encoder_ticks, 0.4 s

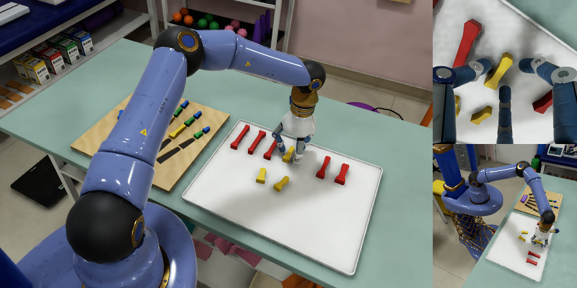R joints -16 66 -56 80 58 65 41, 593 -147 25, 0 0 -100, 0 -100 0, 42, tips 0 -29 147, 25 15 147, -25 15 147. Torso joints 500. Base. Camera -113 -287 741, 62 34 -71, 48 -88 -1
1864,2803,1406,2955,2703,2788,2517,42,0,-29,147,25,15,147,-25,15,147,500,0,0,2048

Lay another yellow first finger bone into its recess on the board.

1863,2804,1408,2957,2704,2784,2517,41,0,-27,147,24,14,147,-24,14,147,500,0,0,2048
